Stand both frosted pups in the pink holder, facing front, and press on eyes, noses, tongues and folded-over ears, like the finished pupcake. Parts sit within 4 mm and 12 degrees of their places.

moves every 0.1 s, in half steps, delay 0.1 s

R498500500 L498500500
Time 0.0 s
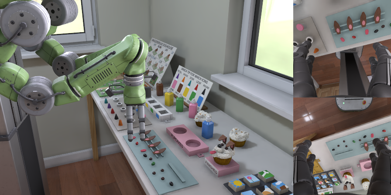C522 R486608459500600500494500600126t518426647i518574647m482574647r482426647e416573443 L485618528500600500506500400126t518574647i518426647m482426647r482574647e412577542

Rt500506500i500494500m500494500r500506500 L510498497
Rt500512500i500489500m500489500r500511500 L529498493
Rt500511500i500489500m500489500r500511500 L560500489
Rt500509499i500490499m500490499r500510499 L593500483
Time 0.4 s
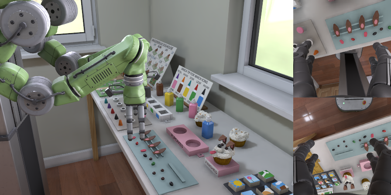C522 R486608459500600500494500600110t518437647i518563647m482563647r482437647e416573443 L491618526500600500506500400126t518574647i518426647m482426647r482574647e419576541

Rt500506500i500489500m500489500r500511500 L609498485500498498500
Rt500505500i500489500m500489500r500511500 L612498494500494498500
Rt500505500i500495500m500495500r500505500 L588498519498490498500
Rt500507500i500496500m500496500r500504500 L552496551498484498500
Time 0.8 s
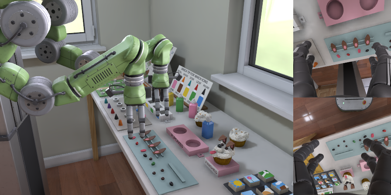C522 R487608459500600500494500600091t518445647i518551647m482551647r482449647e416573443 L514619526499600500510500400126t518574647i518426647m482426647r482574647e440574538

Ri500500499m500500499r500500499 L513496578500476498500
Rt500506501i500484500m500484500r500516500 L486496597500472496500
Rt500499500i500498500m500498500r500502500 L473498607500470498500
Rt500501500i500498500m500498500r500502500 L470500609500470500500
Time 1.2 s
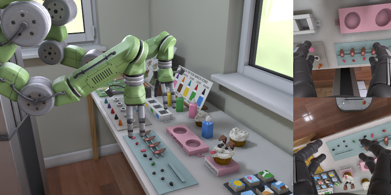C522 R486608459500600500494500600077t518451647i518543647m482543647r482457647e416573443 L514618546500600499529499404126t518574647i518426647m482426647r482574647e439575543

Rt500501499i500505500m500505500r500495500 L473502607502470500500
L473500605502470500500
L473498605502470500500
R498498500 L471498607502470500500
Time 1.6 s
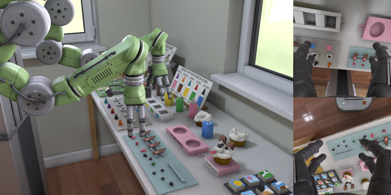C522 R486608459500600500494500600080t518452646i518547647m482547647r482453647e416573443 L508618569500600499550499413126t518574647i518426647m482426647r482574647e436575549

L471500607502470500500
L471500607502472500500
L473498607502472500500
L473498604502470500500
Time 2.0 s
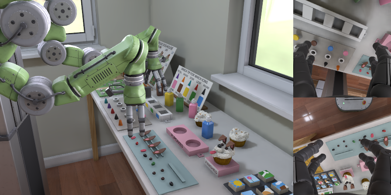C522 R486608459500600500494500600080t518452646i518548647m482548647r482452647e416573443 L502618592500600499568499426126t518574647i518426647m482426647r482574647e437574556

L474498594502472500500
L478498578502478500500
L485498555502486500500
L490498529502492500500
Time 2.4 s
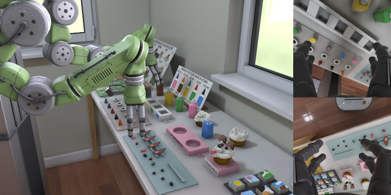C522 R486608459500600500494500600080t518452646i518548647m482548647r482452647e416573443 L498619610500600499579500439126t518574647i518426647m482426647r482574647e439573563

L495498511
hold
hold
hold
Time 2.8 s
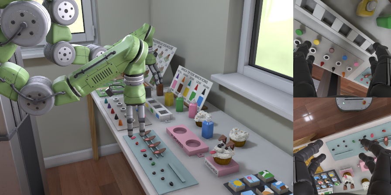C522 R486608459500600500494500600080t518452646i518548647m482548647r482452647e416573443 L497619611500600500580500440126t518574647i518426647m482426647r482574647e439573564

hold
L498498498
R496498498 L497496496
hold
hold
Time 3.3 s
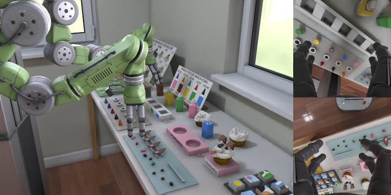C522 R486607459500600500494500600080t518452646i518548647m482548647r482452647e416573443 L497618611500600500580500440126t518574647i518426647m482426647r482574647e439573564

hold
B501500501
B507500507
B519499518
B531499531
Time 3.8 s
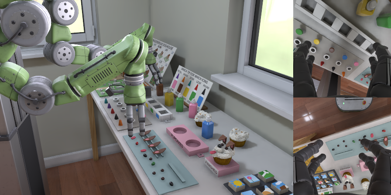C522 R487607460500600500493500600080t518452646i518548647m482548647r482452647e421573444 L496618612500600500581500441126t518574647i518426647m482426647r482574647e441573565

B541500540
B548500547
B551500550
B550500550
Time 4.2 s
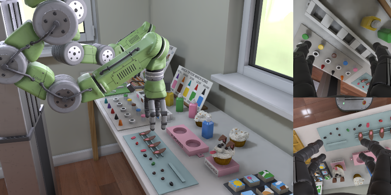C522 R510608473500600500480500598080t518452646i518548647m482548647r482452647e446573449 L500618625500600500587500451126t518574647i518426647m482426647r482574647e450573572

B547500546
B540500540
B530500531
B519499520
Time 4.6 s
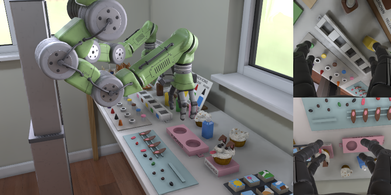C522 R531608491500600500468500595080t518452646i518548647m482548647r482452647e468573457 L501619640500600500593500464126t518574647i518426647m482426647r482574647e457573579

hold
hold
hold
hold
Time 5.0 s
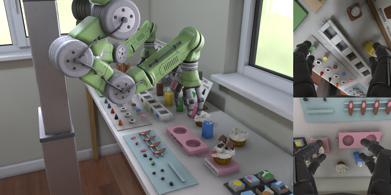C522 R533607494500600500465500594080t518452646i518548647m482548647r482452647e470573458 L500618642500600500594500466126t518574647i518426647m482426647r482574647e457573580

hold
hold
hold
hold
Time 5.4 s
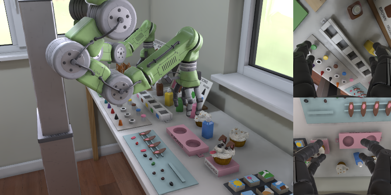C522 R533608494500600500465500594080t518452646i518548647m482548647r482452647e471573458 L500618642500600500594500466126t518574647i518426647m482426647r482574647e458573580

hold
R496498498500502500500
R508500501500508500500
R526500505500520500500
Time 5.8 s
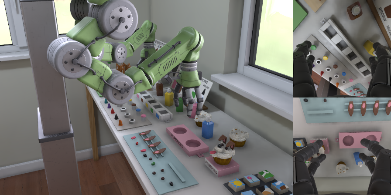C522 R534608494500600500467500594080t518452646i518548647m482548647r482452647e472573458 L500618642500600500594500466126t518574647i518426647m482426647r482574647e458573580

R551500514500538500500
R572498523500556500500
R589498529500570498500
R601498533500580498500
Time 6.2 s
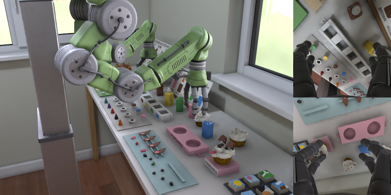C522 R546608498499600499499500600080t518452646i518548647m482548647r482452647e485573466 L500618642500600500594500466126t518574647i518426647m482426647r482574647e458573580

R605496533502584498500e593494544 L498498498
R605498533502586496500e592490539 Le502498502
R605510533500586496500
R605522533500584496500e588492537
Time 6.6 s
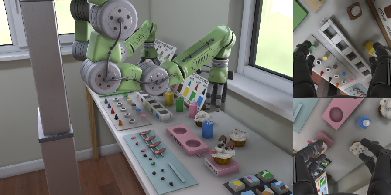C522 R569608505499600500558501581080t518452646i518548647m482548647r482452647e507571475 L500618642500600500594500466126t518574647i518426647m482426647r482574647e458573580

R595540530500576496500
R581552526502566496500
R556548517502548496500
R535534508502528496500
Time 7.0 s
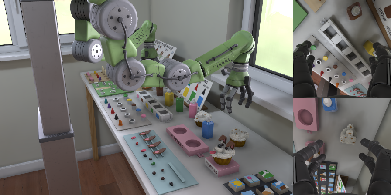C522 R588617512498600499591502541080t518452646i518548647m482548647r482452647e521572481 L500618642500600500594500466126t518574647i518426647m482426647r482574647e458573580

R514518502502514496500
hold
hold
hold
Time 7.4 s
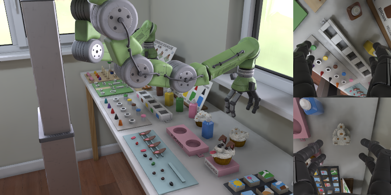C522 R592621513500600500595500533080t518452646i518548647m482548647r482452647e522573481 L500618642500600500594500466126t518574647i518426647m482426647r482574647e457573580

R498508498
R499518496
R499532496
R499546496
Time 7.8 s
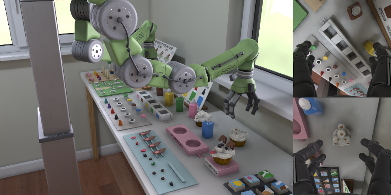C522 R592624512500600500595500533080t518452646i518548647m482548647r482452647e522575481 L500618642500600500594500466126t518574647i518426647m482426647r482574647e458573580

R497560496
R497568496
R498570498
R498568500500500498500
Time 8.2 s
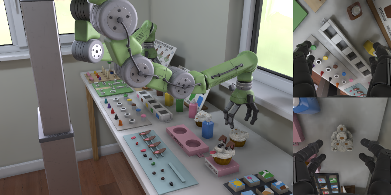C522 R591637512500600500595500533080t518452646i518548647m482548647r482452647e521580480 L500618642500600500594500466126t518574647i518426647m482426647r482574647e458573580

R498562500
R498554498t500504500i500498500m500498500r500502500
R498538498t500510500i500492500m500492500r500508500
R498522498t500513500i500488500m500488500r500512500
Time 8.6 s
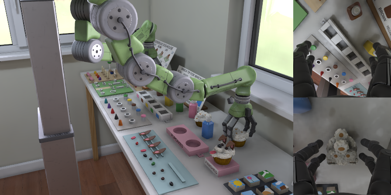C522 R591650512500600500595500533077t518454646i518547647m482547647r482453647e521582480 L500618642500600500594500466126t518574647i518426647m482426647r482574647e458573580

Rt500511500i500488500m500488500r500512500
R498500498t500502500i500497500m500497500r500503500
Rt500504500i500493499m500493499r500507499
Ri500494499r500506499
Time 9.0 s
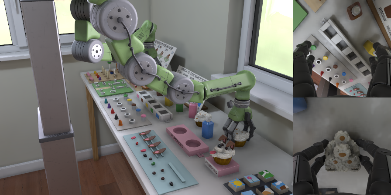C522 R591652512500600500594500533056t518465646i518536647m482536647r482464647e521583480 L500618642500600500594500466126t518574647i518426647m482426647r482574647e458573580

Rt500507499i500491499m500491499r500509499
Rt500507499m500491499r500508499
R498498498
hold
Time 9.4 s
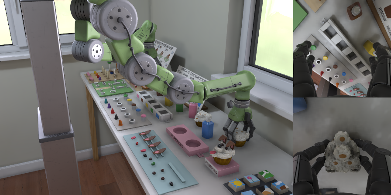C522 R591652512500600500594500533047t519469646i518532646m482533646r482468646e521583480 L500618642500600500594500466126t518574647i518426647m482426647r482574647e458573580

Rt500502499i500497499m500495499r500504499
Rt500501500i500499500m500497500r500502500
R498496498t500499500i500501500m500499500r500500499
R498492498m500500499r500499500
R498484498i500501500
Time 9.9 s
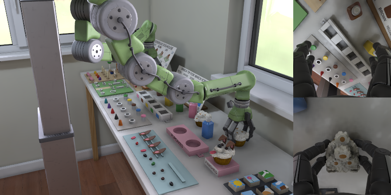C522 R591652512500600500595500533048t519468646i518532646m482533646r482467646e520583480 L500618642500600500594500466126t518574647i518426647m482426647r482574647e458573580

R498470498t500501500i500499500m500498500r500502500
R498456498t500504499i500495499m500494499r500506499
R498446498t500505499i500494499m500493499r500507499
R498440498
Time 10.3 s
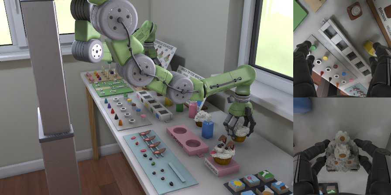C522 R591644512501600500595499533047t519469646i518531646m482532646r482469646e520582480 L500618642500600500594500466126t518574647i518426647m482426647r482574647e458573580

R500438498t500502500i500496500m500496500r500504500
R498438498t500501500i500499500m500498500r500501500
R494440497500496502500t500500501m500499500
R488444497500490502500t500499500i500501500m500499500r500499500
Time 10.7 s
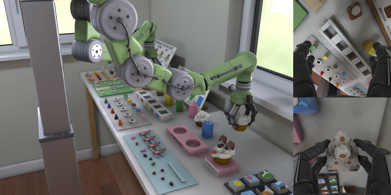C522 R591631512500600500594499534047t519469646i518531646m482532646r482469646e520578480 L500618642500600500594500466126t518574647i518426647m482426647r482574647e458573580

R476454495498478500500m500501500
R461466493498464500500i500502500r500499500
R443480489500448500500
R431490487500438502500t500503499i500496499m500495499r500504499
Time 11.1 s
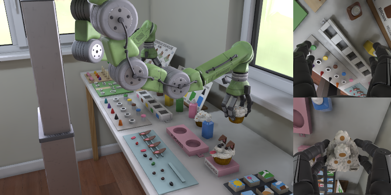C522 R583623511501600500582499557050t519468646i518533646m482533646r482467646e514578478 L500618642500600500594500466126t518574647i518426647m482426647r482574647e458573580

R423496489500432502500t500505499i500493499m500493499r500506499
R423498489500430502500m500493499r500507499
R423502487498428502500r500506499
R425502489498428502500t500502500i500498500m500497500r500503500
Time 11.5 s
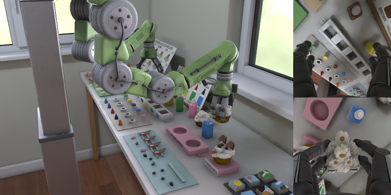C522 R567623509501600500543499590045t519470646i518531646m482531646r482469646e500580473 L500618642500600500594500466126t518574647i518426647m482426647r482574647e458573580

R425500489500430502500t500501500i500499500m500499500r500501500
R425502487500430502500t500499500i500501500r500499500
R427506487500432502500i500501500m501500500
R431512489500436500500i500502500m500501500r500499500
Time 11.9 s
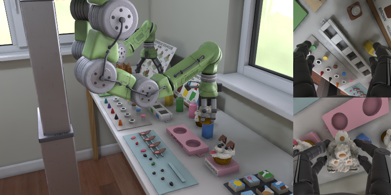C522 R551623506501600500493500600048t519468646i518532646m482532646r482468646e487580467 L500618642500600500594500466126t518574647i518426647m482426647r482574647e458573580

R445524491500450500500i500501500
R463538493498466502500t500503500i500496499m500496499r500504499
R480544496500482502500t500504500i500493499m500493499r500506499e481498490 Le500502500
R492544497r500506499
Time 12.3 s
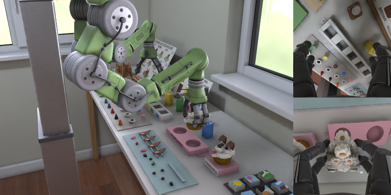C522 R543631505500600500466500594047t519469646i518531646m482532646r482469646e479582463 L500618642500600500594500466126t518574647i518426647m482426647r482574647e458573580

R496534498500498500500t500502500i500496500m500496500r500504500
R498522498t500501500i500499500m500498500r500502500
R498508498t499500500i500501500m501500500r500501500
R498502498t500499500r500499500
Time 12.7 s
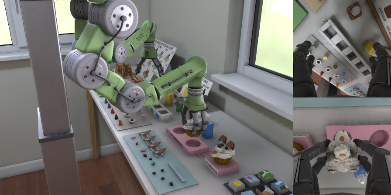C522 R543636505500600500465500594046t519469646i518531646m482532647r482469646e478583463 L500618642500600500594500466126t518574647i518426647m482426647r482574647e458573580

Ri500501500m500501500
Rt500499500i500501500r500498500
Ri500501500m500501500
R500504498t500501500i500499500m500499500r500501500
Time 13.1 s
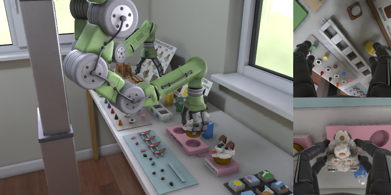C522 R542636505500600500465500594050t518468646i518533646m482533647r482467646e478583463 L500618642500600500594500466126t518574647i518426647m482426647r482574647e458573580

R500510500502502500500t500504499i500495499m500494499r500506499
R502520500t500505499i500493499m500493499r500507499
R502528500t500506499i500492499m500492499r500508499
R500534498t500504500i500495500m500495499r500505500
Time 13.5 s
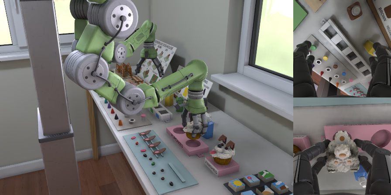C522 R543641506500600501466500594045t519470646i518530646m482531646r482469646e479585463 L500618642500600500594500466126t518574647i518426647m482426647r482574647e458573580

R498538498t500502500i500497500m500497499r500503500
R498536498t500501500i500499500m500498500r500502500
R498532498m500499500r500501500
R498524498t499500500i501500500
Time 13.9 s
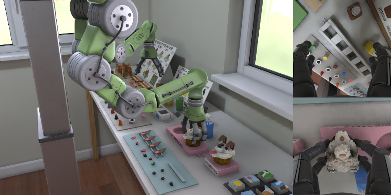C522 R543649506500600500466500594045t519470646i518531646m482532647r482469646e479588463 L500618642500600500594500466126t518574647i518426647m482426647r482574647e458573580

R498514498m500499500r501500500
R498506498
Ri500501500r500499500
Rm501500500
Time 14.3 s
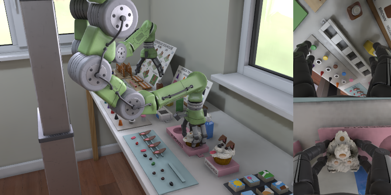C522 R543650506500600501466499594046t518469646i518531646m482531647r482469646e479588463 L500618642500600500594500466126t518574647i518426647m482426647r482574647e458573580

hold
R500498498
hold
Rt501500500
R498500498
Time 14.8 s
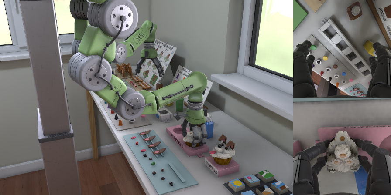C522 R543650506500600501466499594047t518469647i518532646m482532647r482469646e479588463 L500618642500600500594500466126t518574647i518426647m482426647r482574647e458573580

hold
Rt499500500
Rt499500500
Rt499499500i500501500m500501500r500499500
Rt500498500i500502500m500502500r500498500
Rt500497500i500503500m500503500r500496500
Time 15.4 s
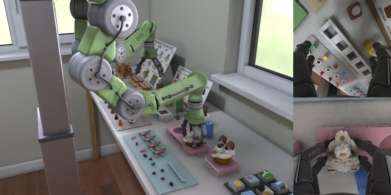C522 R543650506500600501466499594049t518468647i518533646m482533647r482469646e479588463 L500618642500600500594500466126t518574647i518426647m482426647r482574647e458573580

Rt500495500i500506500m500505500r500494500
Rt500488500i500512500m500512500r500487500
Rt500486500i500518500m500518500r500481500
Rt501490500i500517499m500517499r500482500
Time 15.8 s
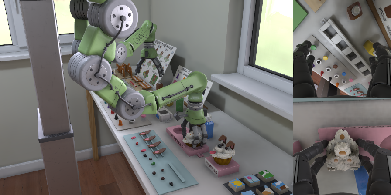C522 R543650506500600501466499594067t518459647i518541647m482541647r482460646e478588463 L500618642500600500594500466126t518574647i518426647m482426647r482574647e458573580

Ri500506500m500510499r500486499
Rt500499500i500498500m500499500r500496500
Rr500504500
R498492498i500496501m500495501r500507501
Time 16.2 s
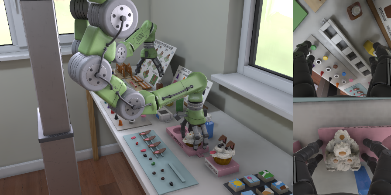C522 R543650506500600501466499594083t518452647i518551646m482552646r482445646e478588463 L500618642500600500594500466126t518574647i518426647m482426647r482574647e458573580

R498484498i500497500m500497500
R498466498r500503500
R498446498i500499500
R500432498i500501500
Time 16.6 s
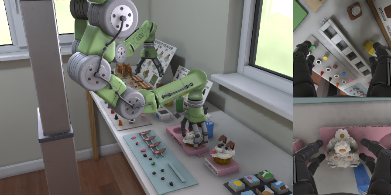C522 R543645506500600501466499594080t518452647i518547647m482548646r482452647e478586463 L500618642500600500594500466126t518574647i518426647m482426647r482574647e458573580

R498430500i500501500
R501434506498498500500
R504442513498494502500
R512456532500486502500
